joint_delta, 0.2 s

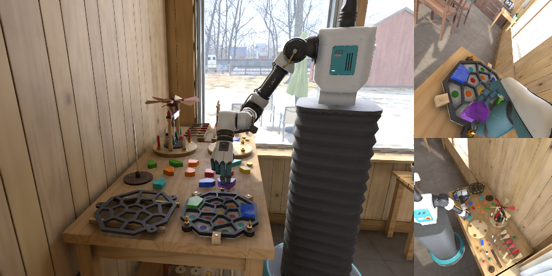R joints -6 33 108 34 -62 -1, 420 -355 79, 0 0 -100, 98 19 0, 37, tips 15 19 124, 24 70 125, 7 72 125, -10 43 56, -22 42 51. Torso joints 461. Base. Camera 1229 -104 489, -89 -36 -29, -37 93 0

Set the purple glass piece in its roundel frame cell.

R516448467435503511485t500514498i499494499m500493498r499499501l501499500 B500500500
